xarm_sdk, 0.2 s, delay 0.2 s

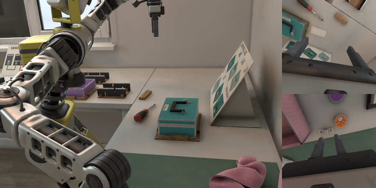R 222 -695 58, 0 1 -100, -96 27 0, 30. L 380 271 344, 0 0 -100, 1 100 0, 110. Base. Camera 281 -1114 552, 1 94 -34, 100 -3 -6
right.set_servo_cartesian([222.2, -695.3, 58.3, -179.8, 0.3, -105.6])
right.set_gripper_position(235)
left.set_servo_cartesian([379.8, 271.0, 344.4, 179.9, -0.3, 179.7])
left.set_gripper_position(850)
base.move(0.0, 0.0, 0.0)

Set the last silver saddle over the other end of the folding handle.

right.set_servo_cartesian([231.1, -700.9, 21.2, -180.0, -0.2, -109.2])
left.set_servo_cartesian([380.2, 270.7, 344.2, 179.9, -0.3, 179.7])
base.move(-0.2, 0.0, 0.0)
